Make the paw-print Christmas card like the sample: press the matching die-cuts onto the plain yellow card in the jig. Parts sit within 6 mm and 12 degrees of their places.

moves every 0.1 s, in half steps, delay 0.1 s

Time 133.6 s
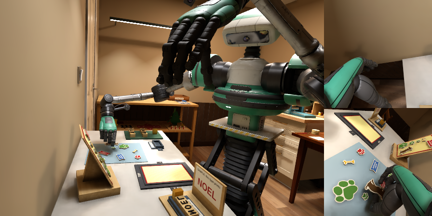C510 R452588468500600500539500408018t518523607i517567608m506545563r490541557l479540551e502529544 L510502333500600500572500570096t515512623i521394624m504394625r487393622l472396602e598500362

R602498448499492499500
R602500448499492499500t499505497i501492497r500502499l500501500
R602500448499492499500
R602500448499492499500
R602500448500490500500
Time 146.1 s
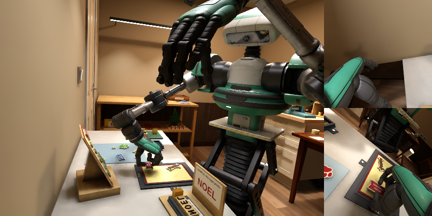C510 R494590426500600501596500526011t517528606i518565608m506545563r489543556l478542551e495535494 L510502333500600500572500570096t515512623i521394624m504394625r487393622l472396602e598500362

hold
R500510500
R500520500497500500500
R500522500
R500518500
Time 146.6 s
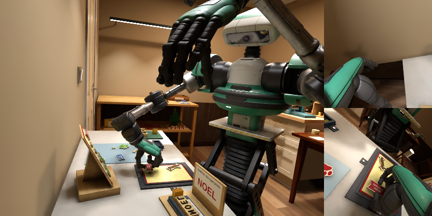C510 R494593426500600499596500526011t517528606i518565608m506545563r489543556l478542551e495536494 L510502333500600500572500570096t515512623i521394624m504394625r487393622l472396602e598500362

R500512500
R500508500
hold
R501506501
hold
hold
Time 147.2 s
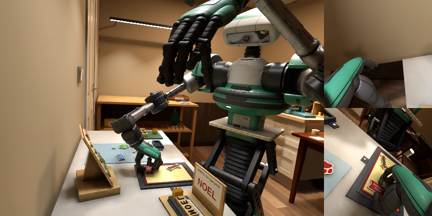C510 R494595426500600499597500526011t517529606i518565608m506545563r489543556l478542551e496537494 L510502333500600500572500570096t515512623i521394624m504394625r487393622l472396602e598500362

R500504500
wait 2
R501502501t500502499i501496498
Rt499500500i500499500
Rt500499500i500501500
Rt500498500i500502500
R500500500t500497501i500503500
Rt500496500i500503500
Rt499496500i499505500m500499504r500499504l500499503
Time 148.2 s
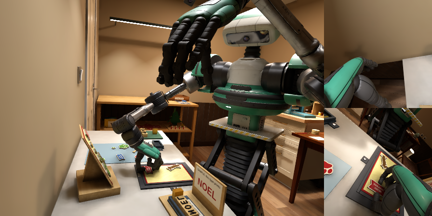C510 R494595426500600499597500526015t517526606i518567608m506545563r489543556l478542551e496537494 L510502333500600500572500570096t515512623i521394624m504394625r487393622l472396602e598500362

Rt499496500m500498507r500499503
Rm500499508r500498506l501498506
Rm500500506r500499504l501499503
R499496501t500498501m500501504l500500503
R500488500r500500502l500500502
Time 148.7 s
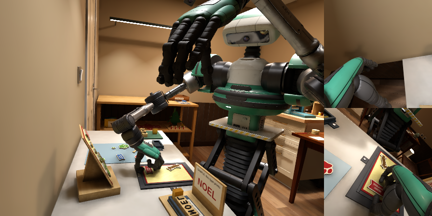C510 R494595426500600499597500526020t516522606i517572608m506543572r490541562l478540556e495537494 L510502333500600500572500570096t515512623i521394624m504394625r487393622l472396602e598500362

R490484498t500501500m500500502r500500502
R470488495r500500502
R466496493r500500502l501500501
R478502494
R492508497
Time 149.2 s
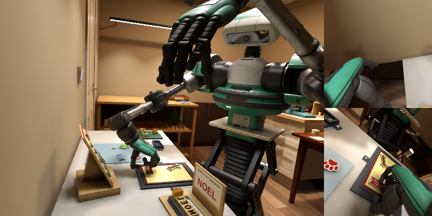C510 R489592426500600499597500526020t517522606i517572608m506543574r490541565l478540558e495535492 L510502333500600500572500570096t515512623i521394624m504394625r487393622l472396602e598500362

R497512500r500500501l500499501
R499514501
hold
R499504501i500500501
R499492501i500500502
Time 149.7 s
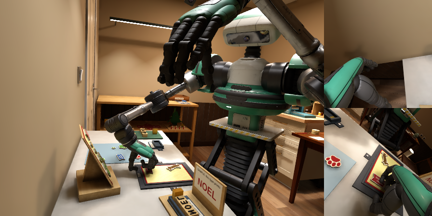C510 R488594425501600499596500526020t516523606i517571606m506543574r490540566l478539560e495535490 L511502333500600500572500570096t515512623i521394624m504394625r487393622l472396602e598500362

R499486501
hold
hold
Ri500500499
hold
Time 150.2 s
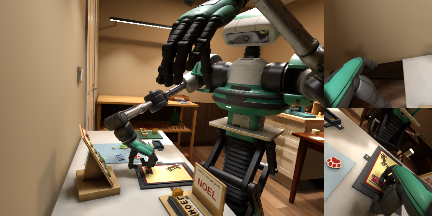C510 R488592425500600499596500526020t516523606i517571608m506543574r490540566l478539560e495534491 L510502333500600500572500570096t515512623i521394624m504394625r487393622l472396602e598500362

R497494511500492500500t500496500i500504499
R491482534500480500500i499504500e484480524
R483476563500466500500e469462543
R476478591500452500500e464448561
R473486605500444500500e469444566
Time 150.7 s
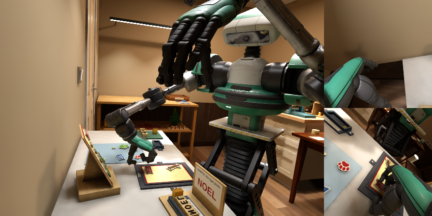C510 R485589435500600499590501544025t517519606i516575607m506543574r490540566l478539560e489527500 L510503333500600500572500570096t515512623i521394624m504394625r487393622l472396602e598500362

R472494610501442499500e477446569
R472502610501442499500e484450567
R470506611501440499500e492460571
R475512598501446499500
R482518577501458499500
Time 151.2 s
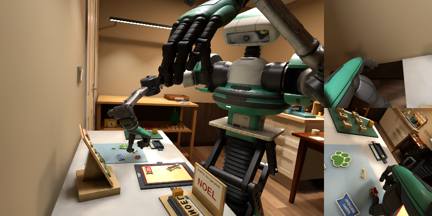C510 R477589464500600499555501584025t517519606i516575607m506543574r490540566l478539560e486516518 L510502333500600500572500570096t515512623i521394624m504394625r487393622l472396602e598500362

R487516548501474501500
R494508520
R498502504501498499500
hold
hold
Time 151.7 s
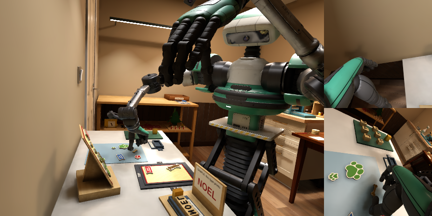C510 R475592472501600500540500591025t517519606i516575607m506543574r490540566l478539560e487515523 L510502333500600500572500570096t515512623i521394624m504394625r487393622l472396602e598500362

R501508501500498503500
R501516501
R501518501
R500514500
R501512499
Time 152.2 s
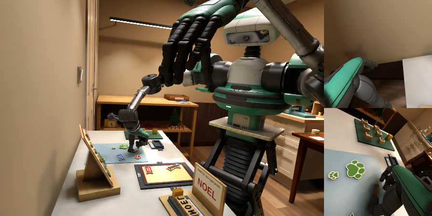C510 R475595473500600500540500592025t517519606i516575607m506543574r490540566l478539560e487516522 L510502333500600500572500570096t515512623i521394624m504394625r487393622l472396602e598500362

R501508499
hold
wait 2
Rt500505500i500495500
hold
Ri500495500
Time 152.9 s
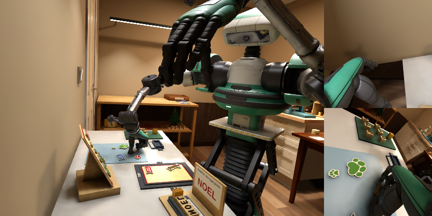C510 R475596472500600500540500592022t516521606i517572608m506543574r490540566l478539560e487517522 L510502333500600500572500570096t515512623i521394624m504394625r487393622l472396602e598500362

Ri500495500
Ri500495500
Rt500498500i500499500
Rt500501499i500498499m500500499r500500499l501501499
Rt500503499m500500497r500500497l501501498
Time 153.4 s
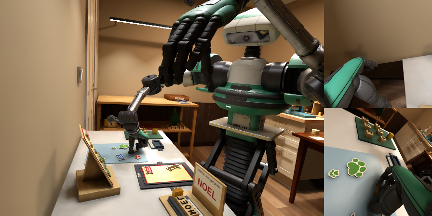C510 R475596472500600500540500592018t516522606i517568608m506543574r490540566l478539560e487517522 L510502333500600500572500570096t515512623i521394624m504394625r487393622l472396602e598500362

R500498500t501504499i501496499l501500497
R500494500t501504499i501495498m500500497r500500497l500500497
R500486500t500503499i501495498m500500497r500500497
R500478500t499502499i500496499m500500497r500500497l500500498
R503478494500506500500m500500497r500501498l501501498
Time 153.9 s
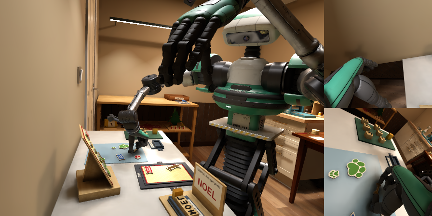C510 R475594472500600500540500592017t517524607i517568608m506543570r490540562l478539556e487516522 L510502333500600500572500570096t515512623i521394624m504394625r487393622l472396602e598500362

R506482486500518500500
R511484476500534500500r500501499l500501499
R516486465500550500500
R520486457500558500500
R520488457500560500500i501495498
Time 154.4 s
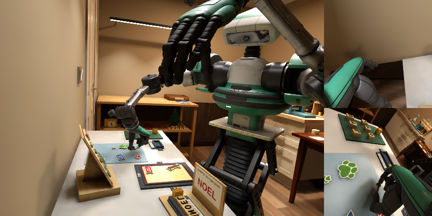C510 R478589466499600500565500576017t517524607i517568608m506543567r490541560l478541554e486517519 L510502333500600500572500570096t515512623i521394624m504394625r487393622l472396602e598500362

R520492457500560500500m500501499e497502489
R518496458500560500500t500502499
R520498457500560500500t500503499i501494498r500501499l501500499
R520498457499560499500t500504498m500500498r500501498l500501498
R520498457497560500500i501493497m500500497r500501498
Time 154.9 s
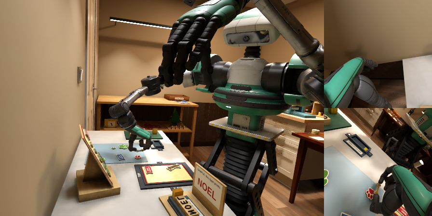C510 R483588454500600501595500530017t517524607i517568608m506544566r490542559l479541553e487519518 L510502333500600500572500570096t515512623i521394624m504394625r487393622l472396602e598500362

R518498458499560501500t500505498r500501498l500501498
R520500457500560500500t500506498i501492497r500501498
R518500458500560500500m500501499e502496517
R518500458499560501500
R518500458499560501500
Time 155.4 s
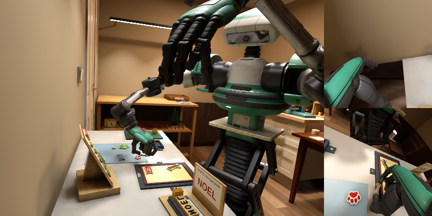C510 R488588443500600501597500474018t517524607i517568608m506545563r490543556l478542551e487519522 L510502333500600500572500570096t515512623i521394624m504394625r487393622l472396602e598500362

R521500458499560501500
R520500457499560501500
R520500457499560501500
R518502458499560501500
R519504459499560501500
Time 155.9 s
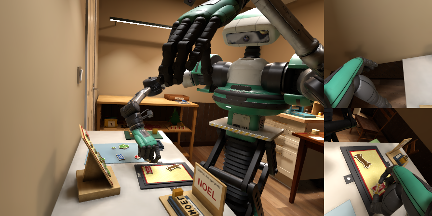C510 R494588431500600501568500427018t517524607i517568608m506545563r490543556l478542551e489519526 L510502333500600500572500570096t515512623i521394624m504394625r487393622l472396602e598500362

R521504458499560501500e499494501
R520506457499562501500
R520506457499562501500
R519508462499554501500
R515506469499542501500
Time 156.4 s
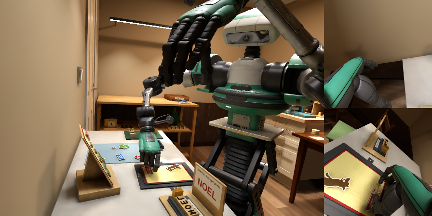C510 R498589421501600501523500403018t517524607i517568608m506545563r490543556l478542551e488519525 L510502333500600500572500570096t515512623i521394624m504394625r487393622l472396602e598500362

R509504480500526500500
R503502492500512500500t499504498i501495498
Rt500502498i501496498m500499501r500500501l500500501
Rm500499502r500499502l501499502
Rm500499503
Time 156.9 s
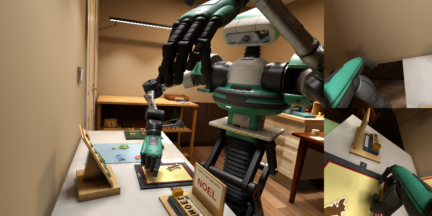C510 R501590416501600500502500400018t517524607i517568608m506545563r490543556l478542551e489523522 L510502333500600500572500570096t515512623i521394624m504394625r487393622l472396602e598500362

R503504500t499502499r500499502
R504512499500498503500
R503516497
R501516499500498500500
R501514501
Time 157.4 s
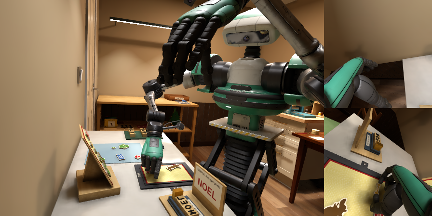C510 R501593415499600500503500400017t516524607i517568608m506544566r490542559l479541553e489524521 L510502333500600500572500570096t515512623i521394624m504394625r487393622l472396602e598500362

R501512501
R500508500
Rm500500501l500500501
Rt500503499i501495499
Ri501494498m500500499r499500499l500500499
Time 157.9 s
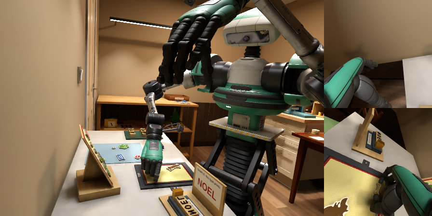C510 R501595416500600500503500400017t516524607i518568608m506544566r490542559l478541553e489524521 L510502333500600500572500570096t515512623i521394624m504394625r487393622l472396602e598500362

Rt500504498m500501498r499501498
Ri500493498m500500497l500501498
Rt500505498m500500498r500501498
Ri501493498
Rt501503499i501496499
R500502500t500501500i500499500m500500501r500500501
Rt500499500i500501500
Rt500498500i500502500
Rt500497500i500503500l500499501
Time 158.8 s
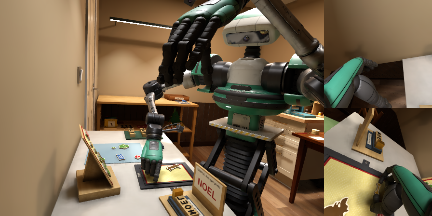C510 R501595416500600500504500400018t516524607i517569608m506544564r490543557l478542552e489524521 L510502333500600500572500570096t515512623i521394624m504394625r487393622l472396602e598500362

Rt499496500i499503500
Rt499496500i499505500m500499503r500499502l501498502
R501498501t500498500i499506500m500500506r500498503l501498503
Rm500499507r500499503l501498503
Ri500502500m500500506l500500505
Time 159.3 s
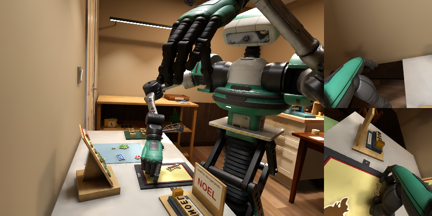C510 R501595416500600500503500400026t516519607i516576607m506544569r490541560l479539554e489524521 L510502333500600500572500570096t515512623i521394624m504394625r487393622l472396602e598500362

R500496500i500499500r500500502l500501503
R500486500m500500502r500500502l500501503
R501482510r500500502
R501488533r500500502
R500496541r500500502l501499501
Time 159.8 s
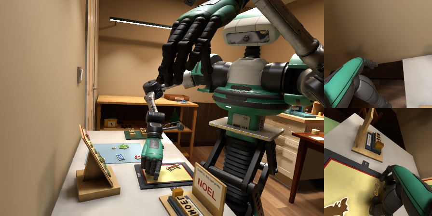C510 R501592417500600500503500400026t516519607i516575607m506543574r490541563l478540559e489523524 L510502333500600500572500570096t515512623i521394624m504394625r487393622l472396602e598500362

R499502528
R500508514
R501514504r500499501
R500514500
R500510500
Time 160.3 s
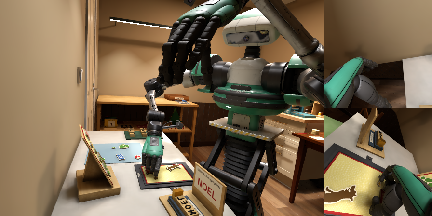C510 R501594422500600499503499400025t516519607i516574606m506543574r490541565l479539560e490522527 L510502333500600500572500570096t515512623i521394624m504394625r487393622l472396602e598500362

R500504503
R500492503i499502502
R500486503
R500488500
hold
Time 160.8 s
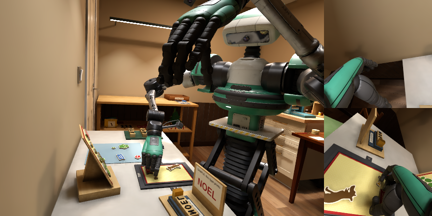C510 R501592423500600500503500400026t516519607i516576608m506543574r490540566l479539560e490521528 L510503333500600500572500570096t515512623i521394624m504394625r487393622l472396602e598500362

Ri500499500
hold
R493496507t500502500
R478486521500502500500t500503499i500497499l500500499
R458480537500504500500t500501500i500498500l500501500
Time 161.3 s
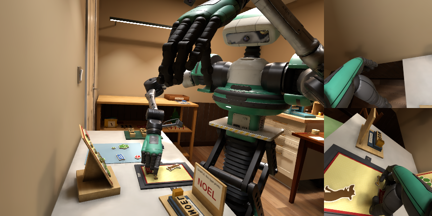C510 R499591425500600500503500400023t516520606i516574608m506543574r490540566l479539560e490519530 L510502333500600500572500570096t515512623i521394624m504394625r487393622l472396602e598500362

R438480554500506500500i500499500
R425484560500508500500t500502499i500497499m500500499r500500499l500500499
R418490556500508500500t501500500i500499500m500500501r500500501l500499500
R415496547500508500500t500501500i500497500m500501500r500501500
R411498540500508500500i500500501m500500501r500500501l500500501
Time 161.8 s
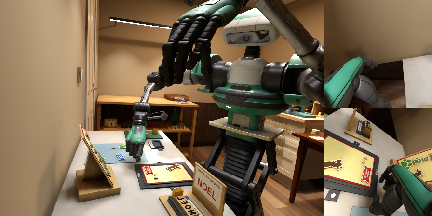C510 R479587438500600500496500400021t517522606i517571607m506543574r490540566l478539559e492511541 L510502334500600500572500570096t515512623i521394624m504394625r487393622l472396602e598500362

R410500533500508500500
R407500524500508500500i500501500
R405504519500506500500
R402510513501506501500e488508473
R409514506501508501500
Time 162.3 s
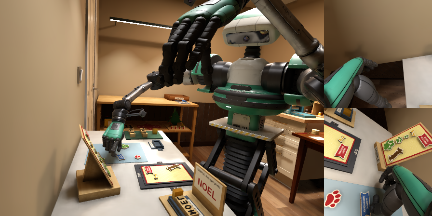C510 R456588444500600500490500400020t516522606i517572608m506543575r490540566l478539560e492511540 L510502333500600500572500570096t515512623i521394624m504394625r487393622l472396602e598500362

R428516499
R455516499500504500500
R480508499
hold
hold
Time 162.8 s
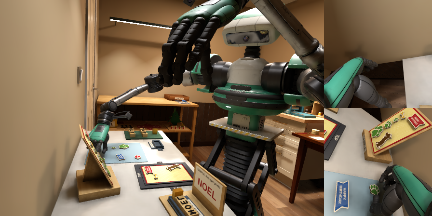C510 R442592444500600500486500401020t516522606i517572608m506543575r490540566l478539560e489515532 L510502333500600500572500570096t515512623i521394624m504394625r487393622l472396602e598500362

hold
R500508500
R500516497
R500518497
R500514500499500501500
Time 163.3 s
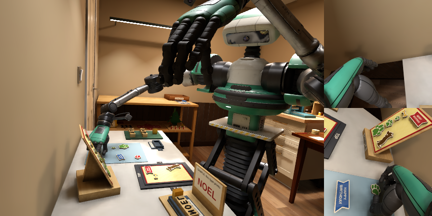C510 R442594444500600500486500401020t516522606i517572608m506543575r490540566l478539560e489515532 L510502333500600500572500570096t515512623i521394624m504394625r487393622l472396602e598500362

R500510500
R500506500
hold
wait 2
Rt501505500i500495500
hold
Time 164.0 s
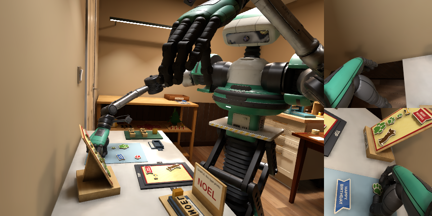C510 R442596444500600499486499401020t516522606i517572608m506543575r490540566l478539560e490517531 L510502333500600500572500570096t515512623i521394624m504394625r487393622l472396602e598500362

Ri501495500
Ri501495500
Rt500501500i500495500
Rt500498500i500499500
Rt500501499i500498498m500500498r500500499l501500499
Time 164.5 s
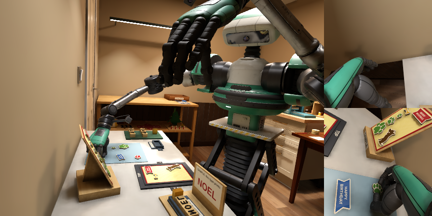C510 R442596444499600499486499401013t517526607i517565608m506543575r490540566l478539560e490517531 L510502333500600500572500570096t515512623i521394624m504394625r487393622l472396602e598500362

Rt500502499m500500497r500500497l501500497
R500498500t501504499i501496499m500500497
R500494500m500500497r500500497l501500497
R500486500t500505498i501494498m500500497r500500497l501500497
R500478500t500506498i501493498m500500497r500500497
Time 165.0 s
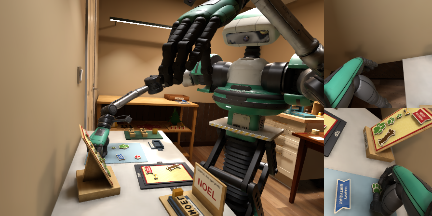C510 R442595444500600500486500401012t518527607i518565608m506543570r490540563l479539557e490516532 L510502333500600500572500570096t515512623i521394624m504394625r487393622l472396602e598500362

R514466495500506500500i501492497m500500497r500500497l500500498
R534454487500516500500t500506497m500500497r500500497l500500498
R559450480501528501500
R576456475501538499500m500500497r500501498l500501498
R586464471501542499500
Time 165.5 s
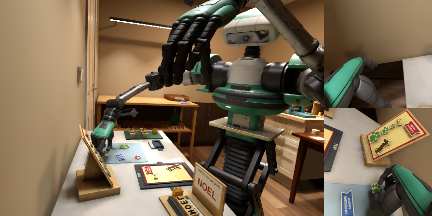C510 R451585441499600500472500404012t518527607i518565609m506543566r490540559l479539553e491510538 L510502333500600500572500570096t515512623i521394624m504394625r487393622l472396602e598500362

R593476467500548500500
R600488463500552500500m500501498r499501499l500501499
R606496460500554500500
R609498460500556500500
R611500461499558501500m500501500r500501499l500501499
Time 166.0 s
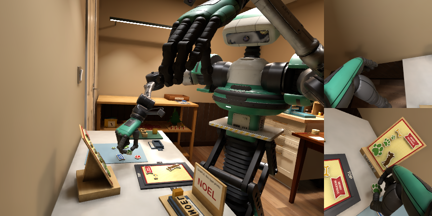C510 R478580432500600501432500426012t518527607i518565609m506544563r490541557l478541551e490516533 L510502333500600500572500570096t515512623i521394624m504394625r487393622l472396602e598500362

R611504461499558501500
R611518461500558500500
R611532461501556499500e526584373
R596542467503546500500e536572389
R571544476503534500500e539556419
